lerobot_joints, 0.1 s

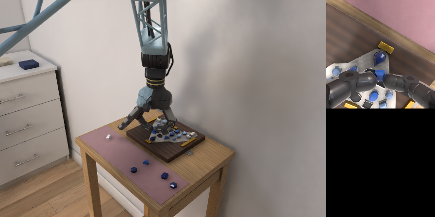R joints 12 53 28 94 -34 42 -77, 771 92 927, -1 0 -100, -32 95 0, 8, tips 0 -18 158, 30 116 164, 0 14 160, -30 116 164. Torso joints 614. Camera 155 -405 1449, 70 53 -48, 61 -79 3
{"j1.pos": 11.9, "j2.pos": 53.2, "j3.pos": 28.0, "j4.pos": 93.6, "j5.pos": -33.8, "j6.pos": 42.4, "j7.pos": -76.5, "grip.pos": 5, "thumb_x.pos": 0.0, "thumb_y.pos": -17.5, "thumb_z.pos": 158.0, "index_x.pos": 30.3, "index_y.pos": 116.0, "index_z.pos": 164.5, "middle_x.pos": 0.0, "middle_y.pos": 13.5, "middle_z.pos": 159.7, "ring_x.pos": -30.3, "ring_y.pos": 116.1, "ring_z.pos": 164.2, "t1.pos": 613.8}

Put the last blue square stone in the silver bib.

{"j1.pos": 7.8, "j2.pos": 56.7, "j3.pos": 23.9, "j4.pos": 82.9, "j5.pos": -28.4, "j6.pos": 46.1, "j7.pos": -63.6, "grip.pos": 4, "thumb_x.pos": 0.0, "thumb_y.pos": -16.4, "thumb_z.pos": 157.3, "index_x.pos": 30.3, "index_y.pos": 119.1, "index_z.pos": 161.8, "middle_x.pos": 0.0, "middle_y.pos": 12.2, "middle_z.pos": 158.8, "ring_x.pos": -30.3, "ring_y.pos": 116.6, "ring_z.pos": 163.4, "t1.pos": 614.0}
